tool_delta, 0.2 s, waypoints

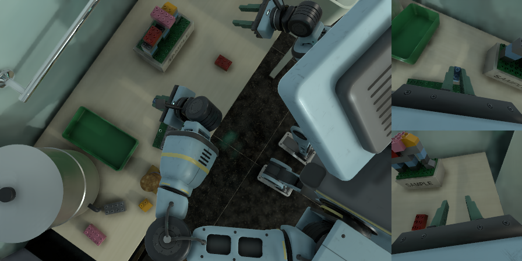R 127 933 439, -74 58 33, 40 0 92, 41. L -121 931 171, -64 71 28, 39 -1 92, 14. Base. Camera 1014, -1 100 9, 100 1 0

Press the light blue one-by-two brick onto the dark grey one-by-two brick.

R499500501500500500500 L461507459503499496486 B500500500
